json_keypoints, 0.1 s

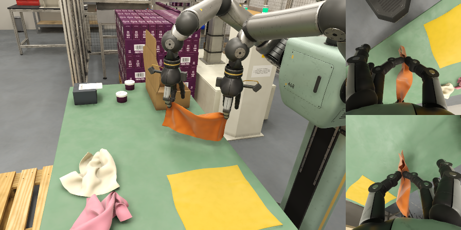R 588 -157 161, -2 -2 -100, -61 -79 3, 0, tips 0 -12 145, 23 78 145, 0 5 146, -23 78 145. L 411 -25 162, -2 -2 -100, 60 80 -3, 0, tips 0 11 143, 23 -78 145, 0 -5 143, -23 -78 145. Base. Camera 836 689 587, -26 -84 -48, -96 27 4
{"right": {"points": [590.1, -153.8, 280.7, 594.3, -148.7, 160.5, 582.1, -164.5, 161.1], "thumb": [0.0, -12.2, 144.9], "index": [23.0, 77.8, 144.7], "middle": [0.0, 4.9, 146.3], "ring": [-23.0, 78.1, 144.8]}, "left": {"points": [414.3, -22.6, 281.5, 417.5, -16.9, 161.3, 405.5, -32.9, 161.9], "thumb": [0.0, 10.8, 143.0], "index": [23.0, -77.6, 145.5], "middle": [0.0, -5.2, 142.6], "ring": [-23.0, -77.6, 144.7]}, "base": [0.0, 0.0, 0.000]}

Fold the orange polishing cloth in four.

{"right": {"points": [576.7, -164.5, 281.8, 580.3, -159.9, 161.5, 566.3, -174.2, 162.2], "thumb": [0.0, 15.4, 128.2], "index": [23.0, 78.2, 144.8], "middle": [0.0, -34.3, 116.9], "ring": [-23.0, 78.6, 144.7]}, "left": {"points": [416.6, -12.7, 281.8, 420.4, -7.3, 161.6, 406.6, -21.7, 162.2], "thumb": [0.0, -12.2, 130.0], "index": [23.0, -78.4, 144.7], "middle": [0.0, 24.6, 122.7], "ring": [-23.0, -78.5, 144.5]}, "base": [0.1, 0.0, 0.000]}
